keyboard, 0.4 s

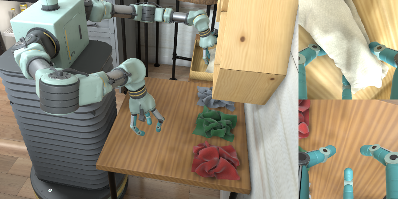R 2 735 776, 25 97 -5, -86 25 44, 50, tips 0 -33 146, 29 16 146, -28 17 147. L 355 815 1405, 40 91 -9, 89 -41 -18, 76, tips 0 48 147, 37 -25 146, -37 -26 147. Base. Camera 846, 0 62 79, 100 0 0

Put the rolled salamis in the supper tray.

L> a1 r3 l1 z30 thumb 0 8 0 index 14 -2 -1 middle -14 -2 -1
